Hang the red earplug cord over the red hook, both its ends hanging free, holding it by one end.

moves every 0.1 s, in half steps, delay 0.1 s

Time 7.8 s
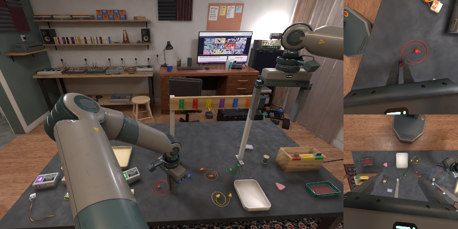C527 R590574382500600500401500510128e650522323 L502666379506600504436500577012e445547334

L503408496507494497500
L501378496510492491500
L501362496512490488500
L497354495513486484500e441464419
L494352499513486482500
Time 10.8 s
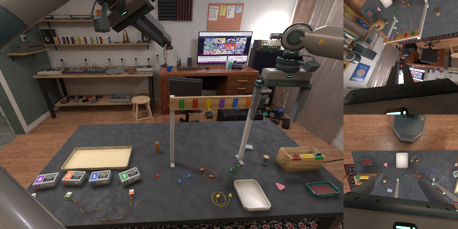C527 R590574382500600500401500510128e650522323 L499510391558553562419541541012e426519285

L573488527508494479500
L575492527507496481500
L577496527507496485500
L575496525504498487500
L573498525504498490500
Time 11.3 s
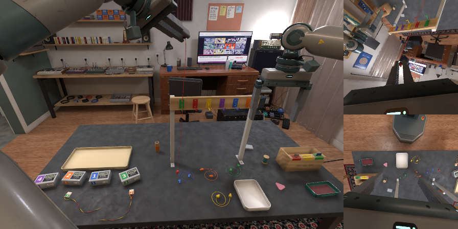C527 R590574382500600500401500510128e650522323 L513507397563540567424550541012e429517288

L569496524503498492500
L567498524
L565498521
L563498521500500498500
L554496517e533488534
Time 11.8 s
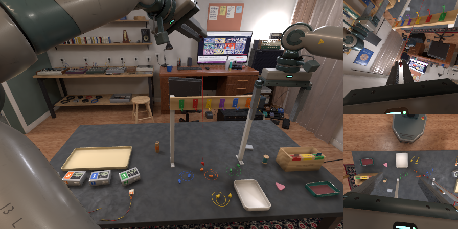C527 R590574382500600500401500510128e650522323 L527507403564536568426554541012e437513293

L542496513e525496533
L525498506
hold
hold
hold
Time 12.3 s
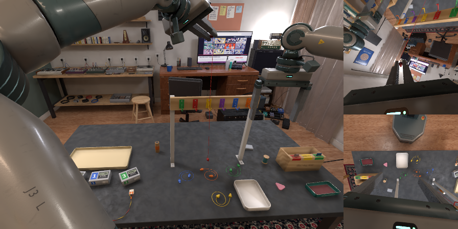C527 R590574382500600500401500510128e650522323 L535507406564536568426554541012e441511297

hold
hold
hold
L505498497
hold
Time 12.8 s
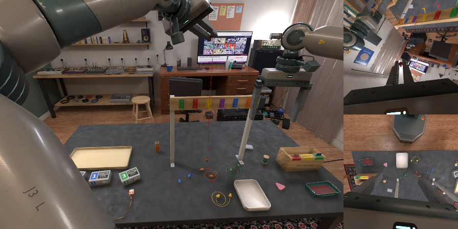C527 R590574382500600500401500510128e650522323 L535507406564536568426554541012e441511297

hold
hold
hold
hold
hold
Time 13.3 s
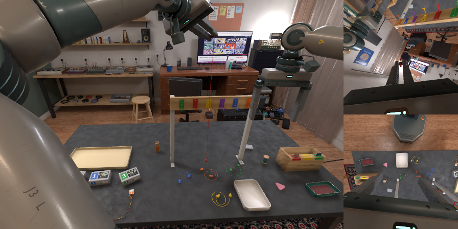C527 R590574382500600500401500510128e650522323 L535507406564536568426554541012e441511297

hold
hold
hold
hold
hold
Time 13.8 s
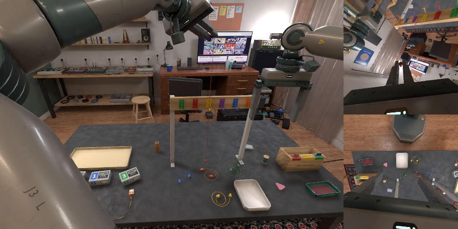C527 R590574382500600500401500510128e650522323 L535507406564536568426554541012e441511297

hold
hold
hold
L498498498
L491500503
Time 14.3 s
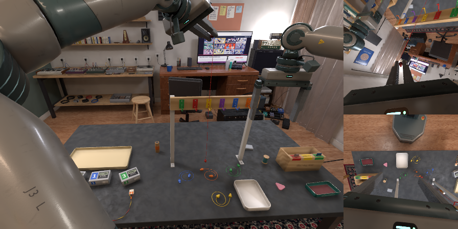C527 R590574382500600500401500510128e650522323 L535507406564536568426554541012e441511297

L484504520500500498500
L477508539498500498500
L475512561
L474514571496500497500
L464512567497498495500
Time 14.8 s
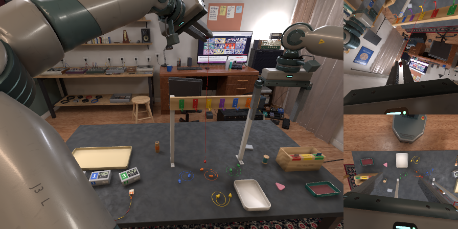C527 R590574382500600500401500510128e650522323 L532508411564536568427555540012e441514301

L449510552497498495500
L431506527497498495500
L418506504494498497500
L408510492492496499500
L403518486490496498500
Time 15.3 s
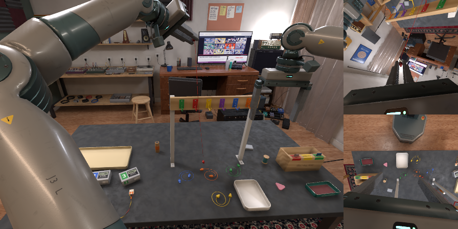C527 R590574382500600500401500510128e650522323 L520511422565536567428558538012e439520307

L394528482488496498500
L387538475486496498500
L385550460484494499500
L390560443482494501500
L404566423482492501500
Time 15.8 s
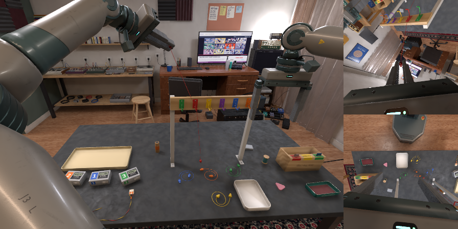C527 R590574382500600500401500510128e650522323 L498518418563541566428562531012e428528302

L416572409480492501500
L434576398479490503500
L452582390477490502500
L468586387477490504500
L483590386477490504500
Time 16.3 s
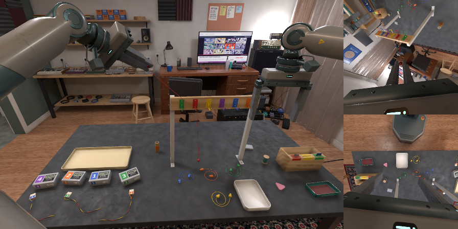C527 R590574382500600500401500510128e650522323 L480533400559550564426565517012e414538286

L495594388477490504500
L506600393477488504500
L513608401477488504500
L517616412477488506500
L516626432477488506500
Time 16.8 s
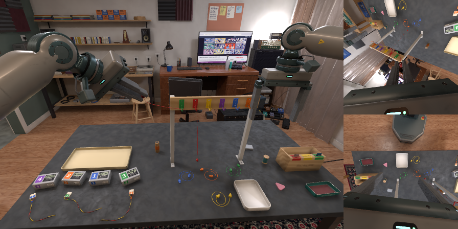C527 R590574382500600500401500510128e650522323 L478556376551561560424565499012e403556273

L512632451479488507500
L507640471479486507500
L506642487481486507500
L510642502483486507500e495536515
L516640513485488508500e502512523
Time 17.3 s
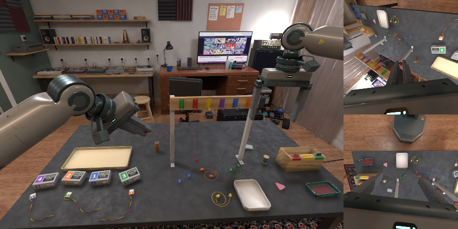C527 R590574382500600500401500510128e650522323 L480584369543572555422560482012e400568273

L525636522487488506500
L531632530487488506500
L542626538489488506500
L549622547491490507500
L555614556493492507500
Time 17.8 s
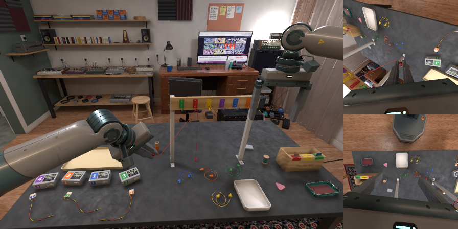C527 R590574382500600500401500510128e650522323 L485610374535579551422554470012e403563279

L562608563493492507500e574422626
L569598571495494505500
L578588576495494503500
L584578581497498504500
L589566586
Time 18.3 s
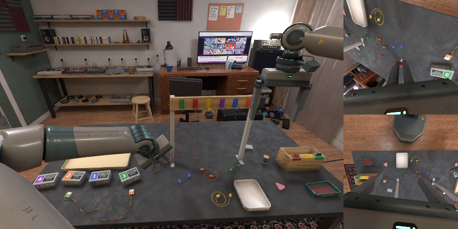C527 R590574382500600500401500510128e650522323 L497633387528583548421548462012e418547303

L587552586502500502500
L582538581
R501498496 L570524567504502501500
L554514552504502501500
L537504535
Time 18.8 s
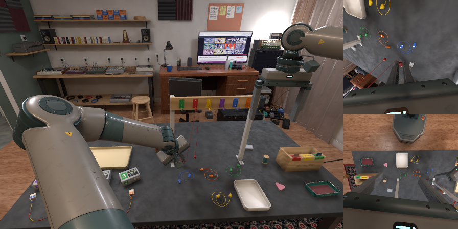C527 R590574382500600500401500510128e650522323 L515645405527584547420547462012e440545329

L521500520
L510498510502500500500
hold
hold
hold
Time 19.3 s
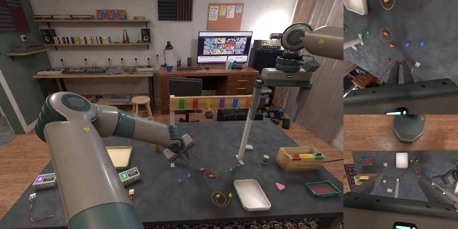C527 R590574382500600500401500510128e650522323 L518646409527584548420547463012e443545331

hold
hold
hold
L501496496
hold
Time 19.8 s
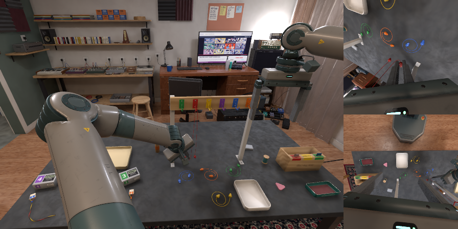C527 R590574382500600500401500510128e650522323 L518646409527584548420547463012e443545331

hold
L500498498
hold
hold
hold
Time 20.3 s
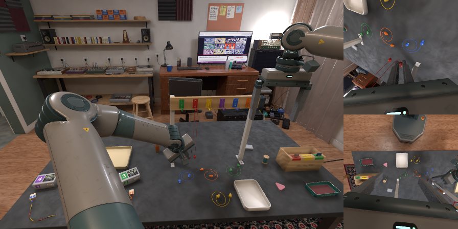C527 R590574382500600500401500510128e650522323 L518645409527584548420547463012e443545331

hold
hold
hold
L502498498500500500525
hold
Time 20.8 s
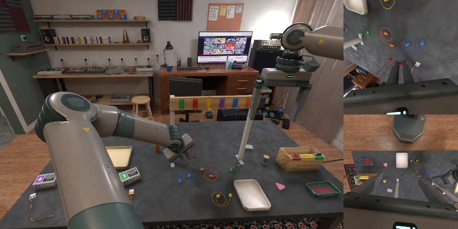C527 R590574382500600500401500510128e650522323 L518645409527584548420547463013e443545331

hold
hold
L501496494
L498496487
L495494473
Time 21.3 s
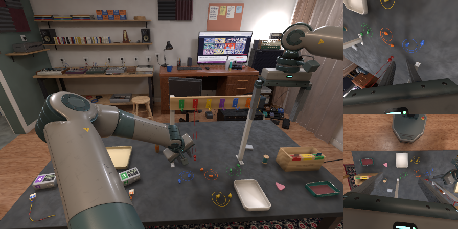C527 R590574382500600500401500510128e650522323 L518645409527584548420547463037e443545331

L487490447
L479480419500500500523
L475466398
L470452389500500500540e434490426
L472438390500500502540e435486418
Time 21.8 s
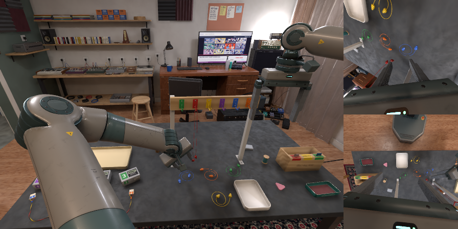C527 R590574382500600500401500510128e650522323 L514642396527583548420547463074e432544321

L473430394500500502539e439482415
L476426405
L480432417
L486448441
L494466462
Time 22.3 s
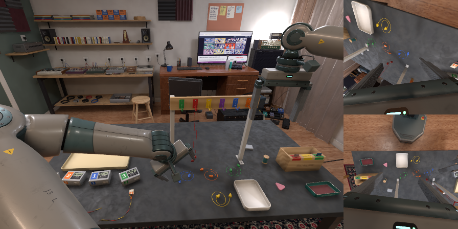C527 R590574382500600500401500510128e650522323 L508628376527583549420547463127e421541304

hold
L501492492
hold
hold
hold
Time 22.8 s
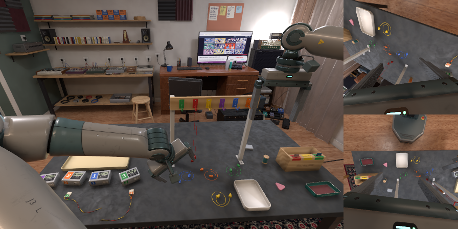C527 R590574382500600500401500510128e650522323 L508625373526584548420547463127e420540302

hold
hold
hold
hold
hold
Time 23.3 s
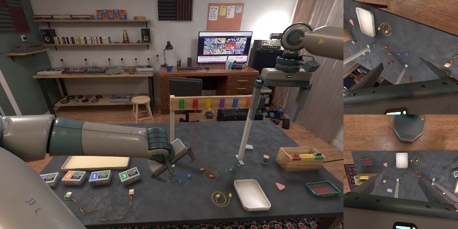C527 R590574382500600500401500510128e650522323 L507625373526584548420547463127e420540302

hold
hold
hold
hold
hold
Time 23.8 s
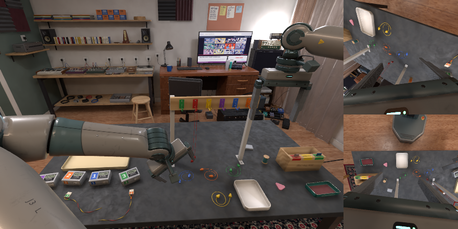C527 R590574382500600500401500510128e650522323 L507625373526584548420547463127e420540302

hold
hold
hold
hold
hold
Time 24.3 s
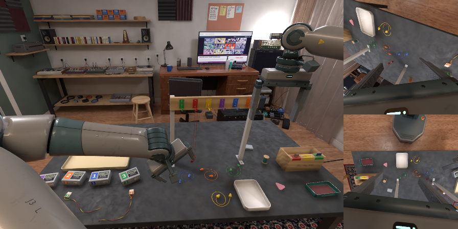C527 R590574382500600500401500510128e650522323 L507625373526584548420547463127e420540302

hold
hold
hold
hold
hold
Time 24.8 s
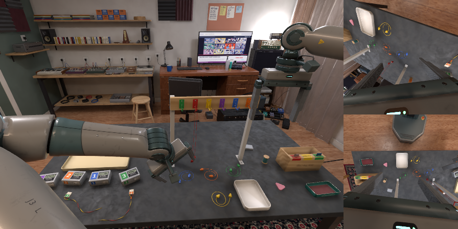C527 R590574382500600500401500510128e650522323 L507625373526584548420547463127e420540302

done
